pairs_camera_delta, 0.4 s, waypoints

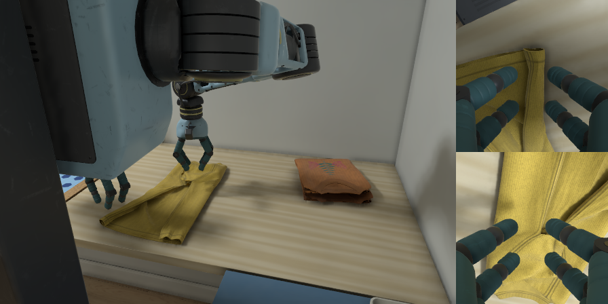R -94 31 922, 2 93 38, -100 2 -1, 24, tips 19 -20 131, 19 20 131, -19 20 131, -19 -20 131. L -284 109 794, 2 92 39, -78 -23 58, 26, tips 19 21 131, 19 -21 131, -19 -21 131, -19 21 131. Base. Camera 465, -2 -93 -38

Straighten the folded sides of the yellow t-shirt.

R: position x=-17 y=+4 z=+71 rotation rx=+0.6 ry=+5.0 rz=+1.8 grip=+1 thumb thumb_x=+0 thumb_y=+0 thumb_z=+0 index index_x=+0 index_y=+0 index_z=+0 middle middle_x=+0 middle_y=+0 middle_z=+0 ring ring_x=+0 ring_y=+0 ring_z=+0 | L: thumb thumb_x=+0 thumb_y=+0 thumb_z=+0 index index_x=+0 index_y=+0 index_z=+0 middle middle_x=+0 middle_y=+0 middle_z=+0 ring ring_x=+0 ring_y=+0 ring_z=+0 | base forward=+0 left=+0 turn_left=+0.0
